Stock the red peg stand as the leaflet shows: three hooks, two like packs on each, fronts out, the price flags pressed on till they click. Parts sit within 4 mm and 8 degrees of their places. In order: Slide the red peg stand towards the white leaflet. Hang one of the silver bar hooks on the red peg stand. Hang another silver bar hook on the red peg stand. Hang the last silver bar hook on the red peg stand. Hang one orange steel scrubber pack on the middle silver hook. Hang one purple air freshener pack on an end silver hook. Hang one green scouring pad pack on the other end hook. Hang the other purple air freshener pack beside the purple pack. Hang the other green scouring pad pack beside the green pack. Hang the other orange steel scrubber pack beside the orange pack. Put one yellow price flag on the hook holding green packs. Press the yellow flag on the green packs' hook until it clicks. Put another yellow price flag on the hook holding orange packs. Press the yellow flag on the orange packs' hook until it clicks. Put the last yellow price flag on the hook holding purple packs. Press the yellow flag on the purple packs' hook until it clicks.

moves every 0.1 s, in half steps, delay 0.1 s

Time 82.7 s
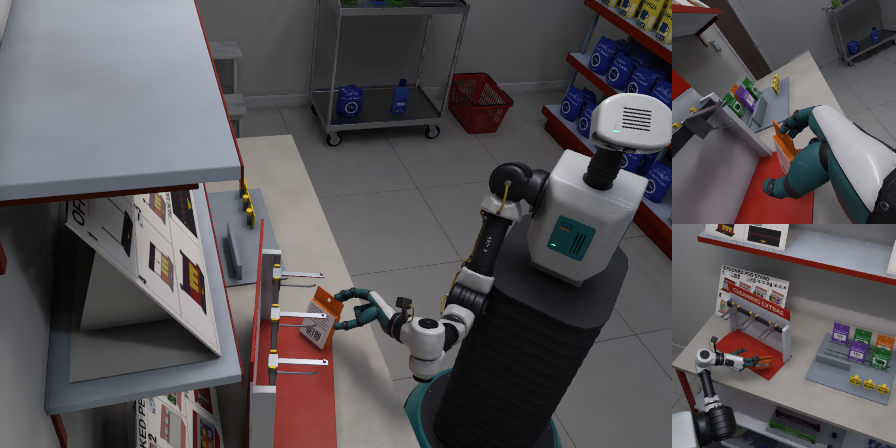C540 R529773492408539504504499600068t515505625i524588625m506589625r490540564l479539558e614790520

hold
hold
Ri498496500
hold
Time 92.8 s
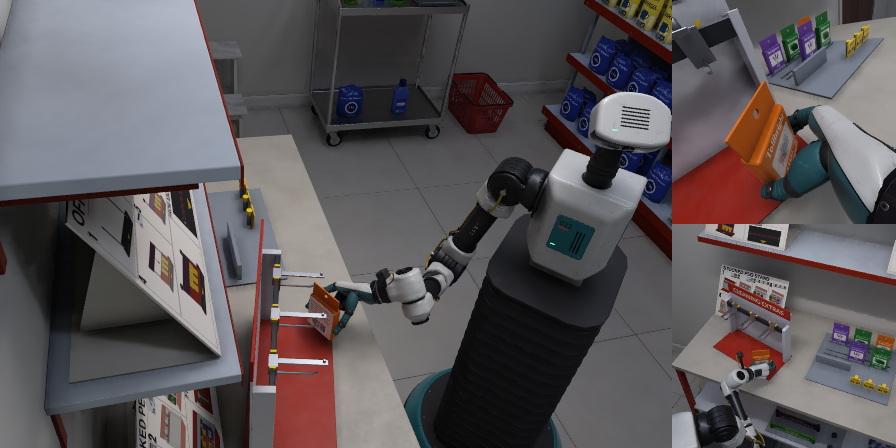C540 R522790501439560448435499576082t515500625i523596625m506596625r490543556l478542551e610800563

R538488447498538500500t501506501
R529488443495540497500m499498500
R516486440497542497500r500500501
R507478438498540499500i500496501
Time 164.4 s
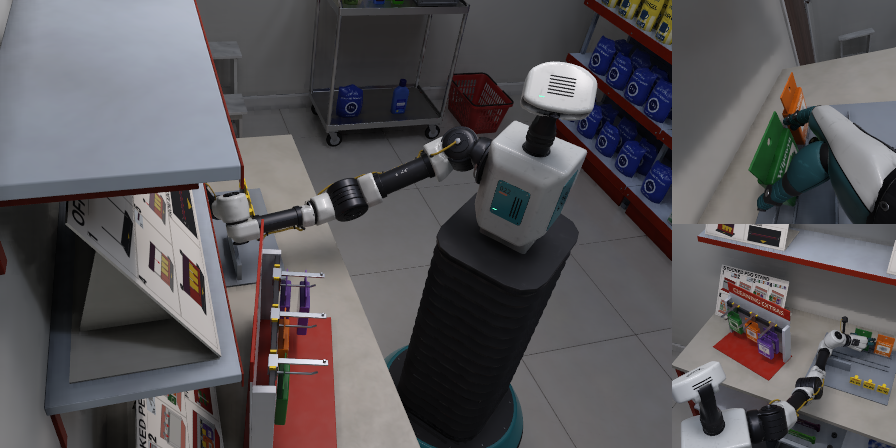C540 R412784579421558482477500597096t516488623i524606624m507606625r490541566l478539560e534759581

hold
hold
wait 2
R507494502
R509494502
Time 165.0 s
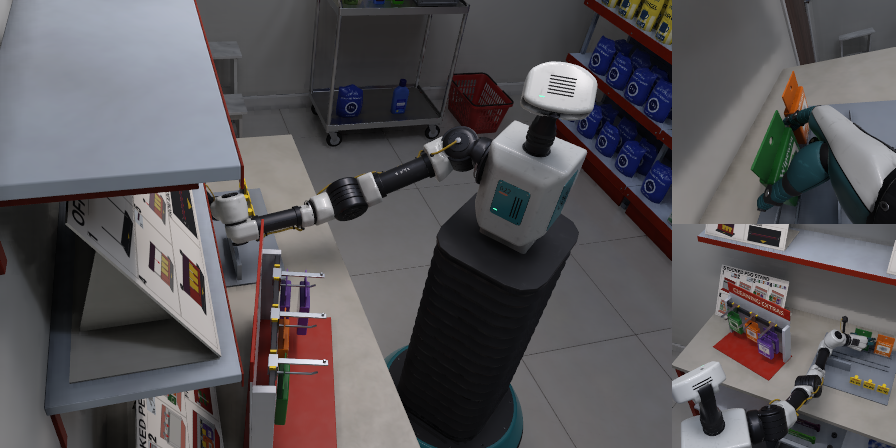C540 R411785578421558481477500597096t516488623i524606624m507606625r490541566l478539560e534758579

hold
hold
hold
Rt499505501i500492501m500494500
Rt499512501i500485501m500488500
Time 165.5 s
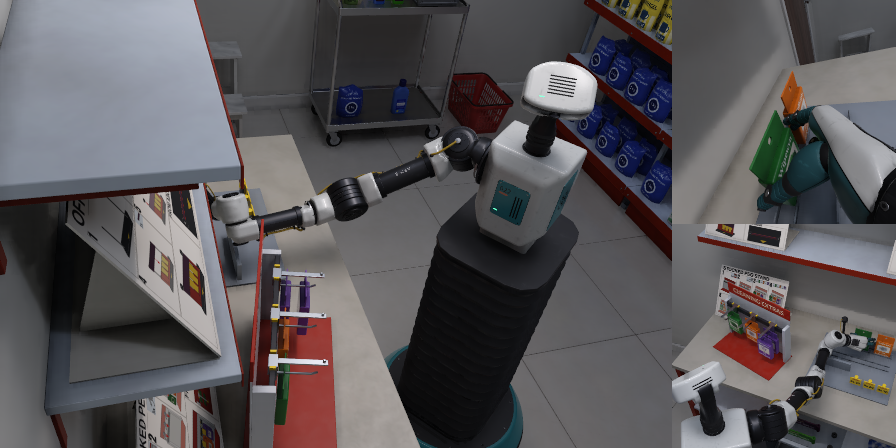C540 R412784579421558482477500597096t515488623i523605624m507606625r490541566l478539560e534759580

Rt500512501i500486501m500488500
Rt500511500i500496500m500489500
Rt501502501m500501500
Rt500507502i500496501m499500500r500500498l501501498
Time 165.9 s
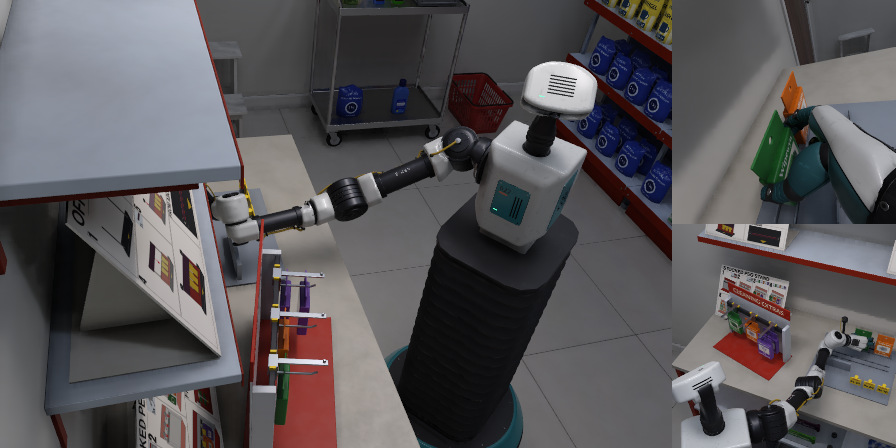C540 R412784579421558482477500597082t515498624i524594625m507594625r490541566l478539560e534759580

Rt500512502i500493501m500497500r500500497
Rt500513502m500495500l501500497
Rt500512501i499492501m500494500r500500497l501500497
Ri499491501r500500497
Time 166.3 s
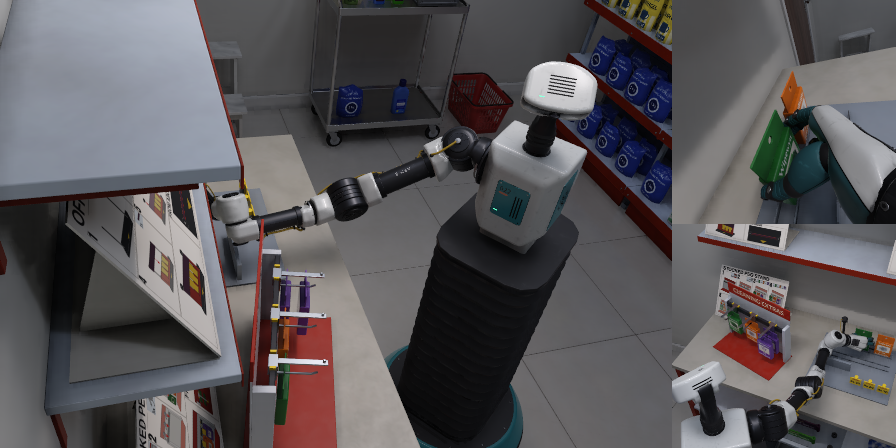C540 R412784579421558482477500597081t515499625i524594626m507595625r490541563l479539557e534759580

R505492503r500500497l500500498
R504480501r500500497l500500498
R506462500
R509436502r500501497l500501498
R517418502
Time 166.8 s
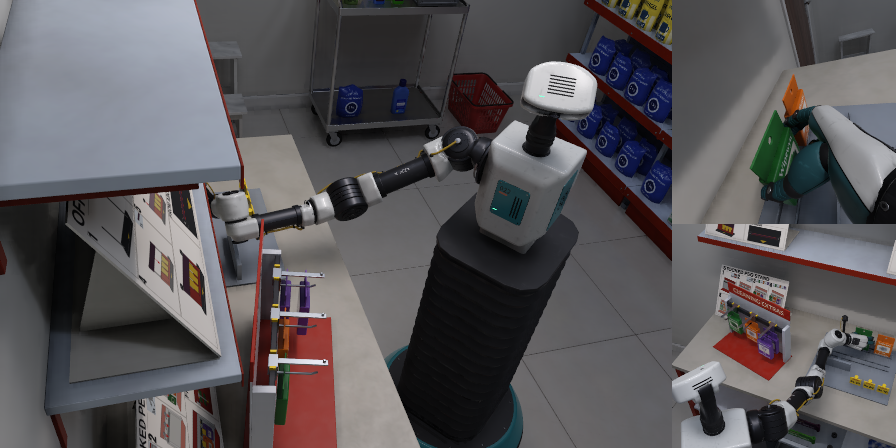C540 R412782579421558481477500597081t515498625i523594626m506595625r490540559l479539554e534759581

R541418492501504498500
R569432478501508496500r500501499l500501498
R591450469503510495500
R603464468503508497500
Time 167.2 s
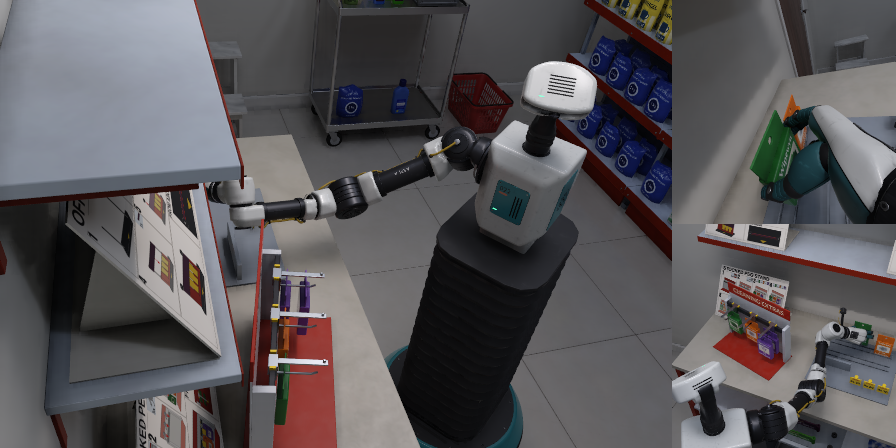C540 R419767577421559484480500598081t514498625i523594626m506595625r490541557l479541552e535762585

R612476469504506499500r499501499l500501500
R615480473502504501500
R616486477502504501500
R614490479501502504500
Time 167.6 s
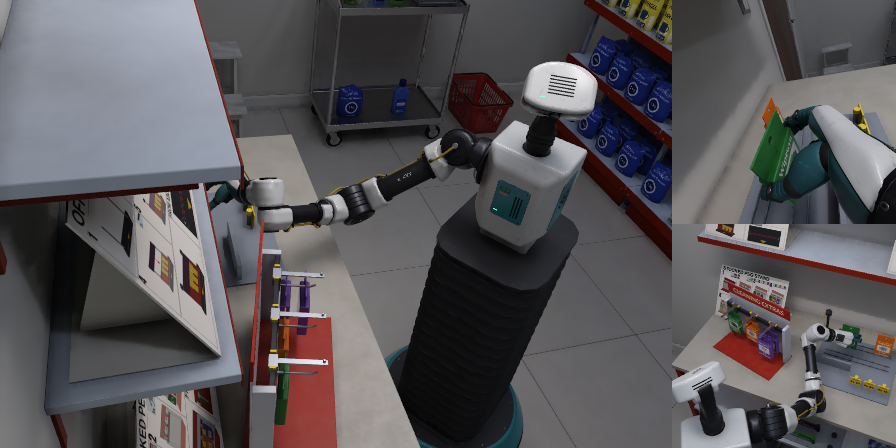C540 R439762571421560488484498599081t514498625i523594626m506595625r490543556l478542551e541771590

R615496483501500506500
R618500484501500506500
R617504491501500506500
R618510493500500506500
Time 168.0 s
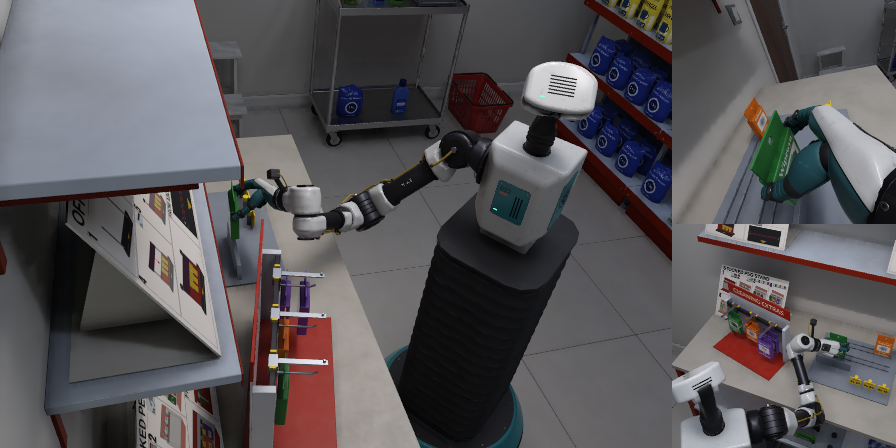C540 R462761568419558489485496599081t514498625i523594626m506595625r490543556l478542551e550781595

R614514496500500506500
R611518499500500506500
R598518502
R580516504499502502500
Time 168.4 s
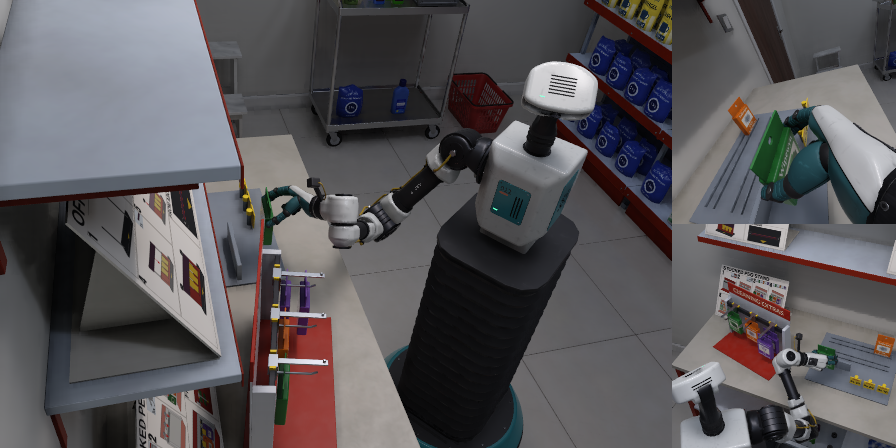C540 R481763567417554489484496599081t514498625i523594626m506595625r490543556l478542551e563791596

R559512504
R542508502
R523502500
hold
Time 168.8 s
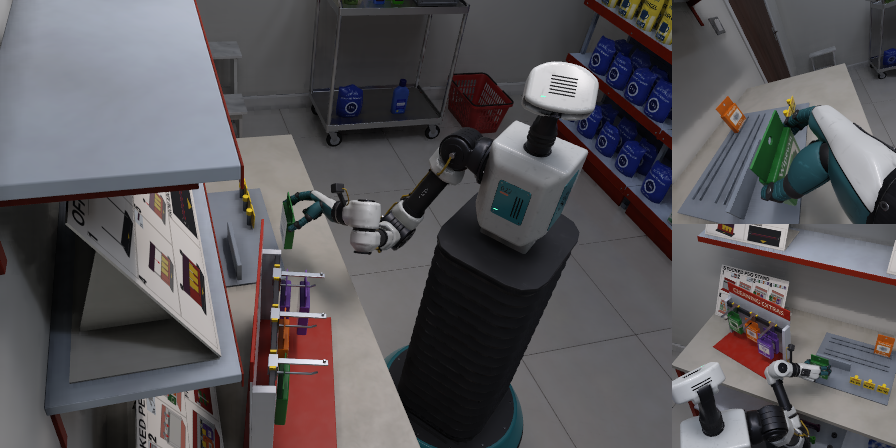C540 R496767568416553489485496599081t514498625i523594626m506595625r490543556l478542551e574796595

hold
R501498498
hold
B501502501
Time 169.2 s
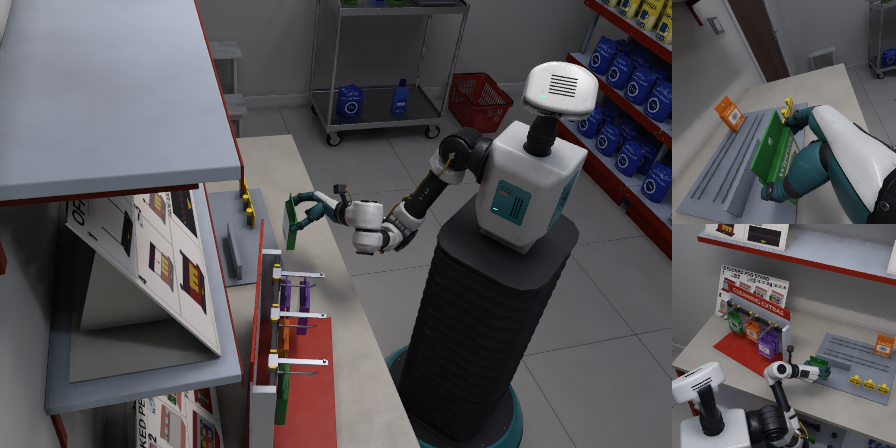C540 R497767568416553489485496599081t514498625i523594626m506595625r490543556l478542551e575797595

B503510506
B506521512
B508532518
B511542524
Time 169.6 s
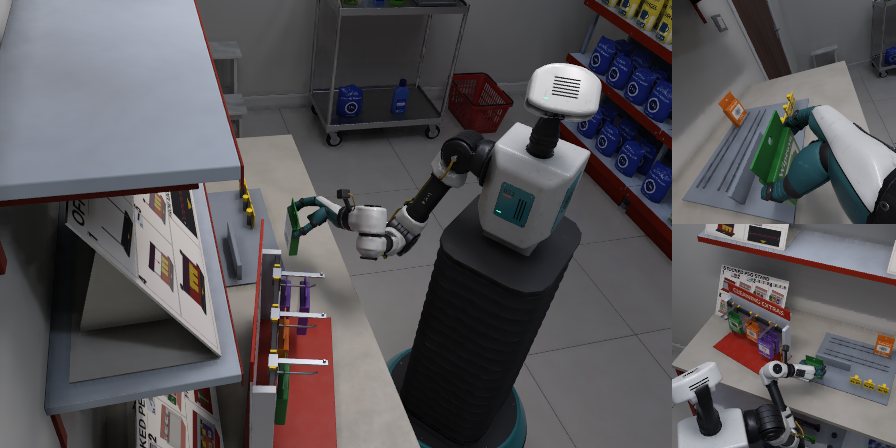C540 R499767563416553488483497599081t514498625i523594626m506595625r490543556l478542551e578797590

B513551529
B515559533
B516564536
B517566538
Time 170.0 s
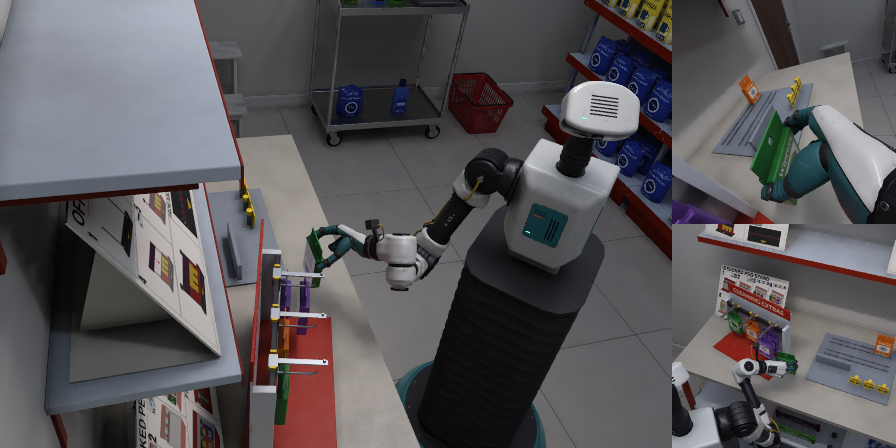C540 R516767530418553480474496597081t514498625i523594626m506595625r490543556l478542551e590797568

B517568539
B517567538
B516564536
B515558534
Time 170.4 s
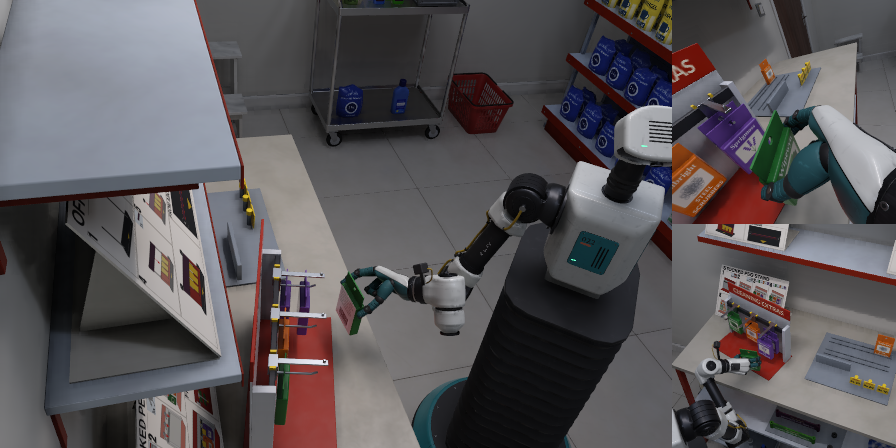C540 R540767494420553472464496593081t514498625i523594626m506595625r490543556l478542551e608797540

B513551530
B511542524
B509533518
B506522512
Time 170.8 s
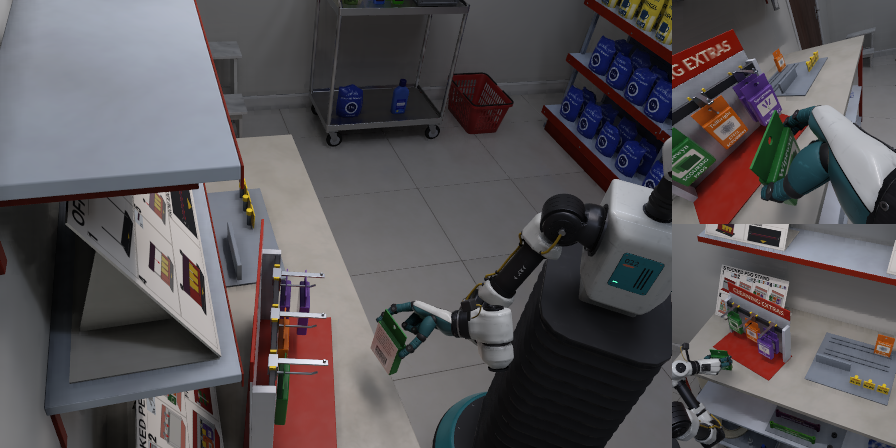C540 R559767469423553465457496590081t514498625i523594626m506595625r490543556l478542551e624796520

B503511506
hold
hold
hold
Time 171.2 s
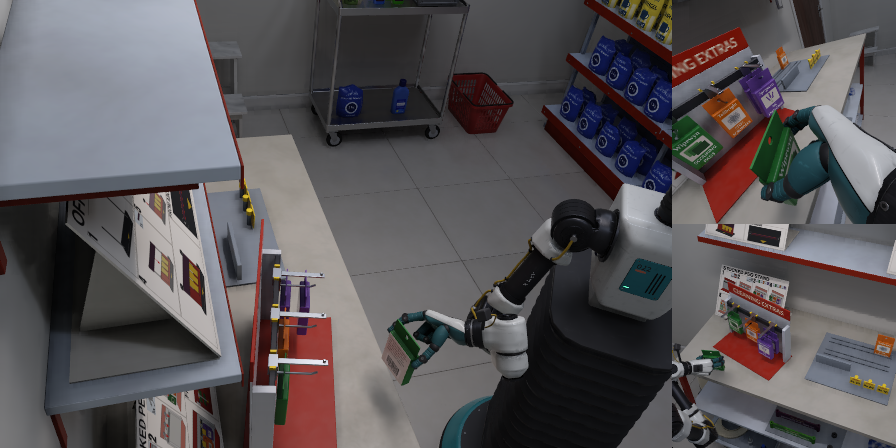C540 R563767464423553464455496589081t514498625i523594626m506595625r490543556l478542551e629796515

hold
hold
R487496483500506500500t502511501i499493500m501496500
R463498468500514500500t502510501i499494500m501497500
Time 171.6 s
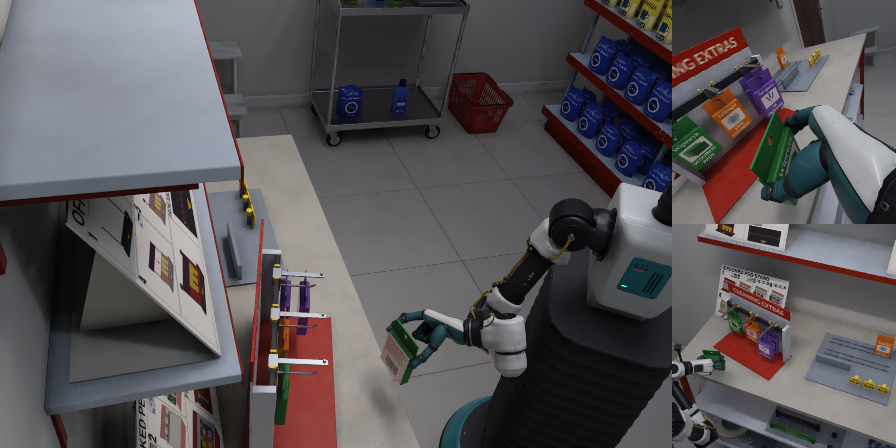C540 R563767465423553464455496589081t514498625i523594626m506595625r490543556l478542551e629797514

R438498450500522500500t501509501
R426496438500528498500t500508501m500498500
R419494432498532499500t500507501
R419492432497532497500
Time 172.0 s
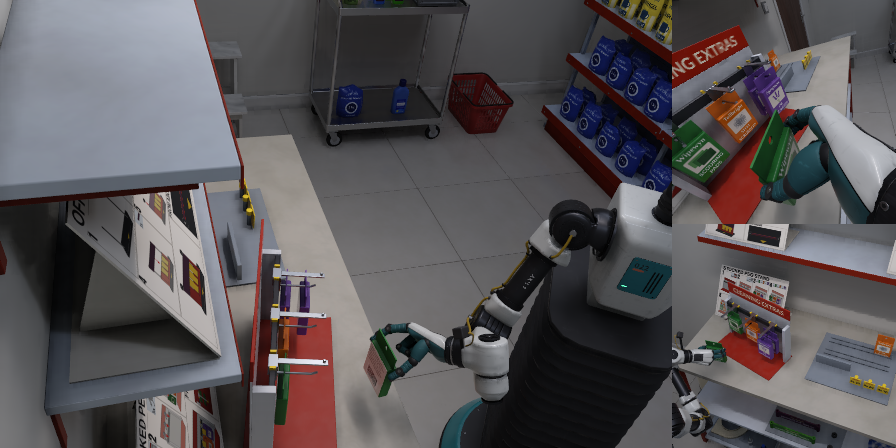C540 R550767455419554477471497596081t515498625i523594625m507595625r490543556l478542551e624792501

R422490437497530497500t500506501i499495501
R428488444497530497500m500498500
R436490452497526497500
R446490458497522497500
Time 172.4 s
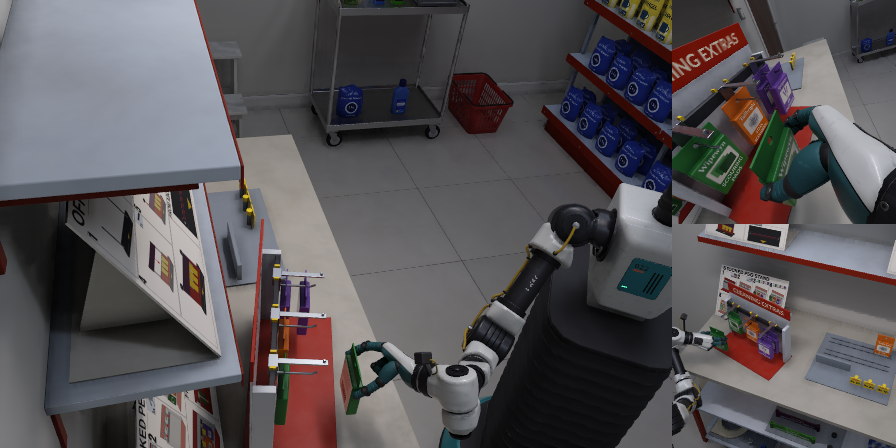C540 R536767444417555492489498599082t515497625i523594625m507595625r490543556l478542551e617778480

R461492469498516499500
R474492480498510499500
R487494491
hold
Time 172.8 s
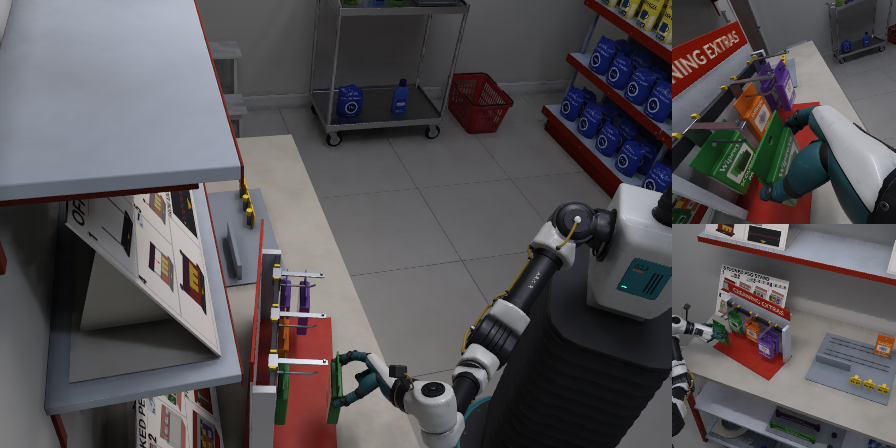C540 R526766437418557502502500600082t515497625i523594626m507595625r490543556l478542551e613764469

Rt499506500i500495500r500500501l501499501
hold
hold
Rt500507501m500499500
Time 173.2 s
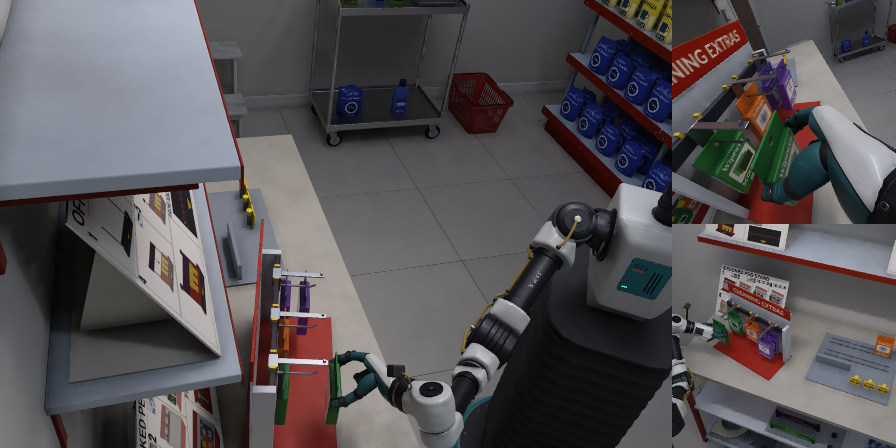C540 R526766437418557502502500600082t514497624i523593625m507595625r490543557l478541552e613763468

hold
R502498500i500496501
hold
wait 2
R486496503500502500500
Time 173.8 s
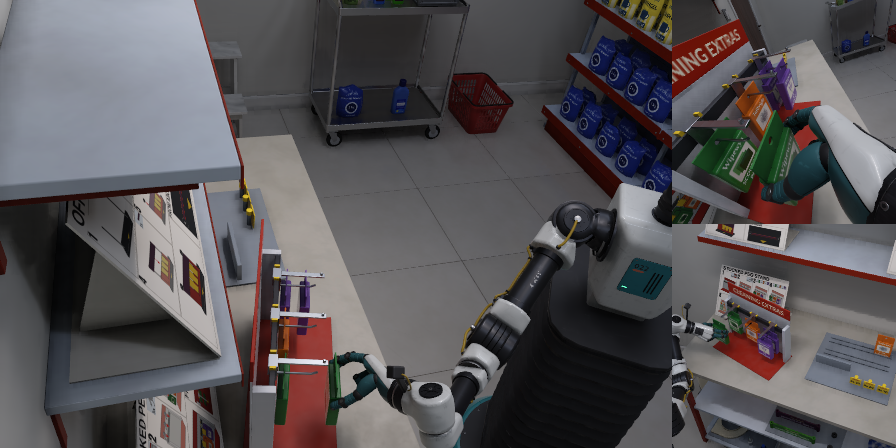C540 R526766437418557502502500600082t514498624i523594626m507595625r490543557l478541552e613763468

R470498505
R464496505
R468496504
R476494502t501506501m500498500
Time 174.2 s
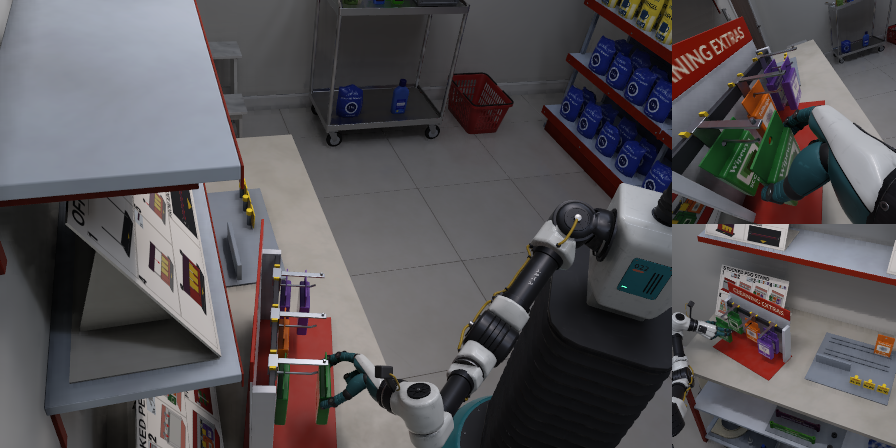C540 R520766437418557503503500600082t514498624i523594626m507595625r490543557l478541552e611759467

R480498501
R482502501
R480502501
R478502502
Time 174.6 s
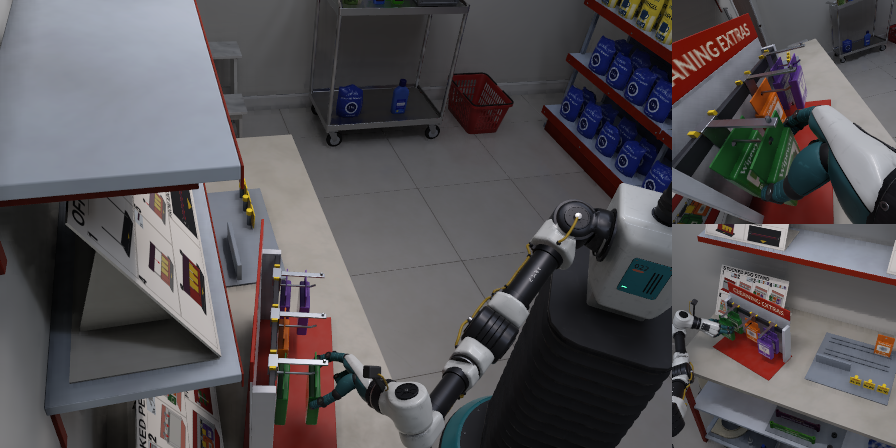C540 R515767437418557503503500600082t514497624i523594626m507595625r490543557l478541552e609754465

R480500501
R488502503
R499504502
hold
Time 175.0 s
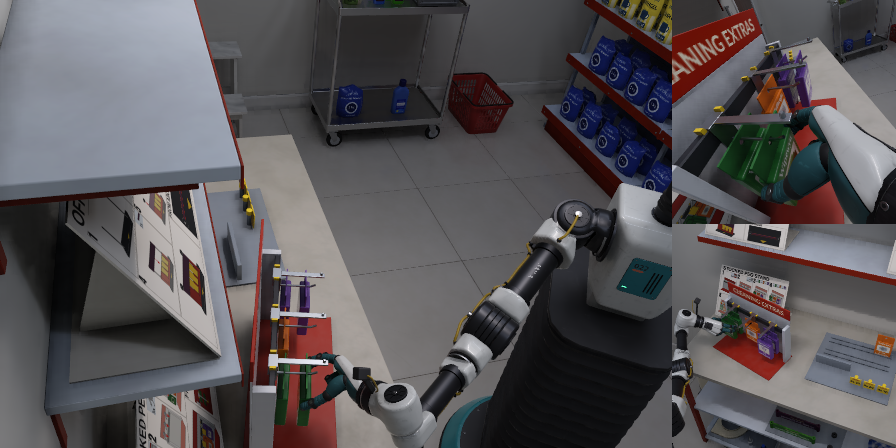C540 R511768437418557502503500600082t514497624i523594626m507595625r490543557l478541552e607748464

hold
hold
hold
Rt500503500i500498500m500499500
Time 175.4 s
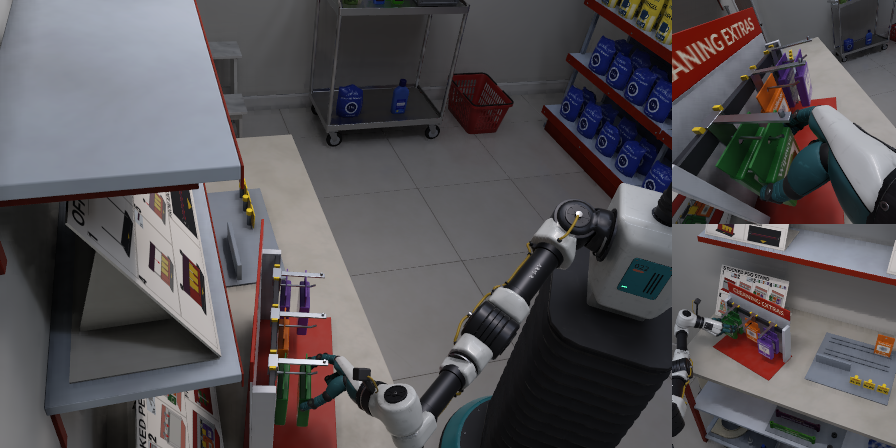C540 R511769437418557502503500600082t516497624i524594626m507595625r490543557l478541552e607748464

Rt499500500i499500500m500501500
Rt500498500i500502500m500502500
Rt500496500i500504500m500505500
Rt500491499i500508500m500511500r500500502l500500502
Rr500498504
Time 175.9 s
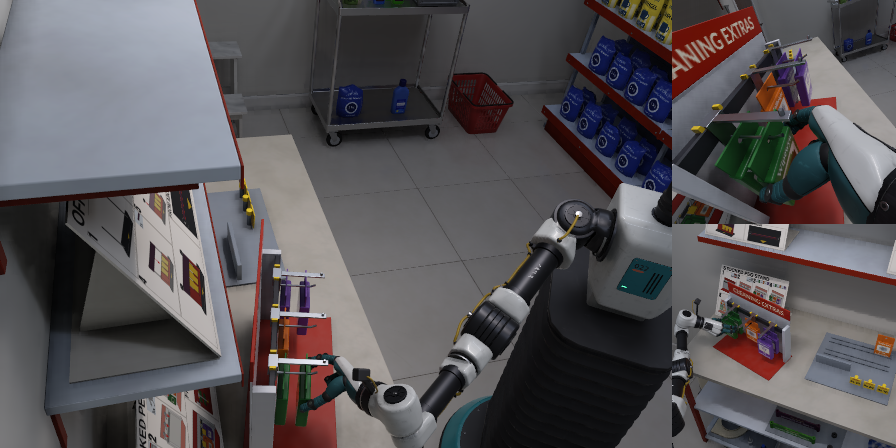C540 R511769437418557502503500600087t516495624i524596625m507597625r490543557l478541552e607749464

Ri500506499r500500504l500498505
Rt500499500r500498506l500499503
R513496503l500500503
R530496503l501500502
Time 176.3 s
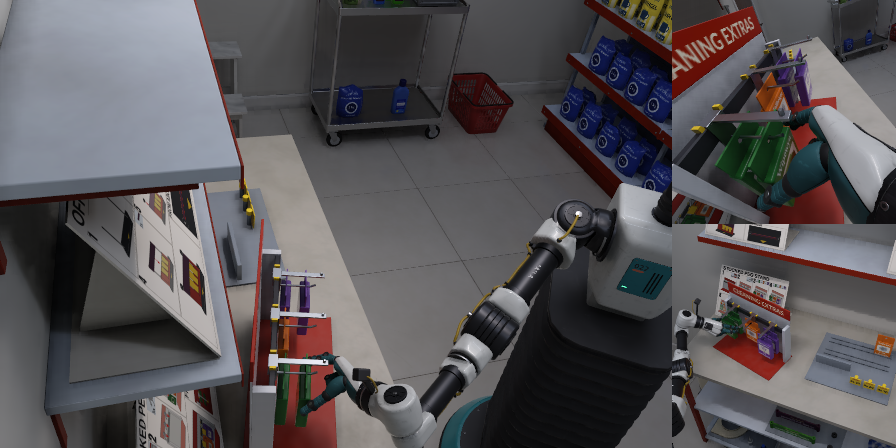C540 R511769437418557502503500600096t516487623i524605625m507607625r490541562l478540556e607749464

R554494503
R576486505r500500501
R578466507500496500500l500500501
R561434505500488500500
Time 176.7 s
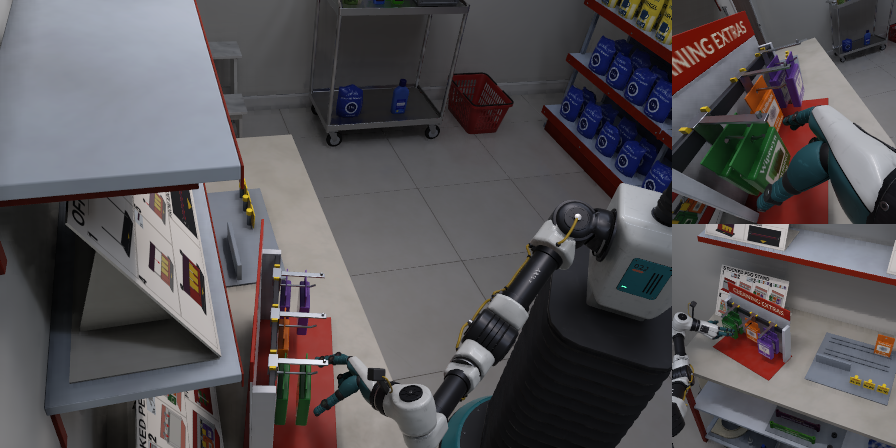C540 R520768437418557502503500600096t516487623i524605624m507607625r490540566l479540558e611759467

R538404505500482500500
R526390506500478500500
R521384509500476498500
R521386509500476500500
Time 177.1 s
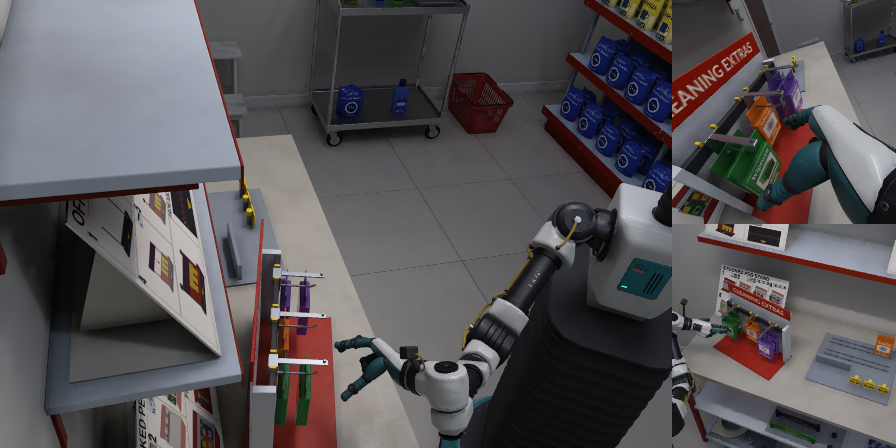C540 R529753438419558493492500600096t516487623i524605624m507607625r490540566l478540559e613764470

R521386509498478500500l501499501
R521390511500478500500
R518398512500480500500
R514414513500482502500
